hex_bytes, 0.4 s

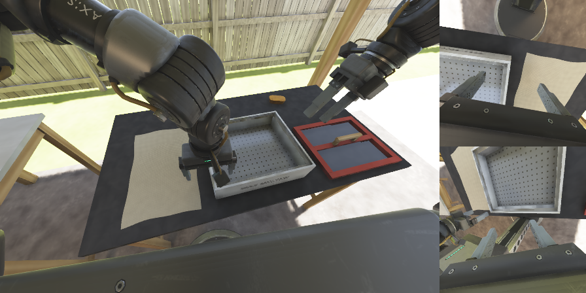R 248 246 284, -45 88 -14, 84 47 27, 70. L -29 382 193, 0 100 0, -99 0 -16, 110. Base. Head -8 53. Camera 554, 0 80 60, 100 0 0

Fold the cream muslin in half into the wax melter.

92F6B69FD75B8C6AD95D17269AF84F7FC80151E5D1800800800800800
